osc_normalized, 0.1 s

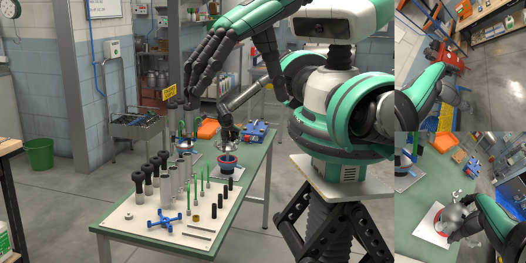R 165 -666 137, -2 3 -100, -46 -89 -2, 92, tips 16 -9 124, 24 98 125, 6 99 125, -10 43 55, -22 42 50. L 382 458 669, 0 1 -100, -100 0 0, 96, tips 15 12 123, 21 -106 124, 4 -106 125, -13 -107 122, -28 -104 102. Base. Camera 486 902 780, -11 -94 -34, -99 11 -1

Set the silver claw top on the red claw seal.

[0.001, 0.000, -0.010, 0.000, 0.000, 0.000, -0.62, -0.008, -0.002, 0.000, 0.000, 0.000, 0.000, 0.000, 0.000, 0.000, 0.000, 0.000, 0.000, 0.000, 0.000, 0.000, 0.000, 0.000, 0.000, 0.000, 0.000, 0.000, -1.00, 0.000, 0.000, 0.000, 0.000, 0.000, 0.000, 0.000, 0.000, 0.000, 0.000, 0.000, 0.000, 0.000, 0.000, 0.000, 0.000, 0.000, 0.000]
